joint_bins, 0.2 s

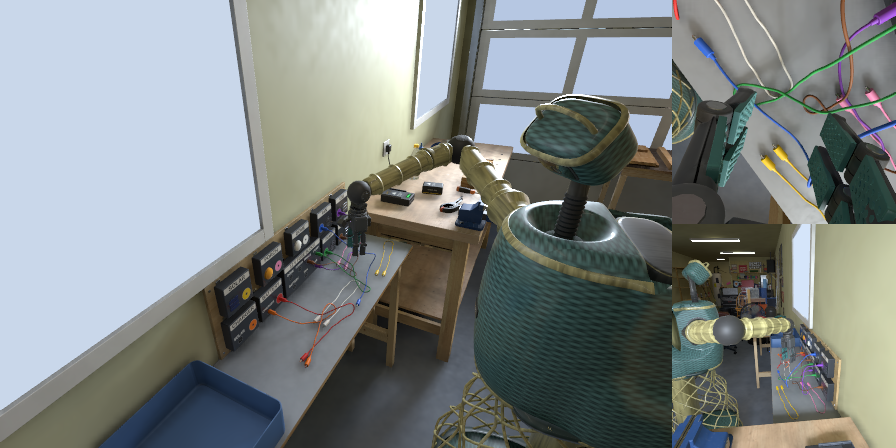R joints 123 66 55 120 -82 -77 17, 625 -345 170, 3 3 -100, 53 -85 -1, 56. Torso joints 623. Base. Camera 325 843 942, 27 -84 -48, -96 -29 -2

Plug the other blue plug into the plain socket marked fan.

120 125 129 133 123 134 86 128 127 128 128 128
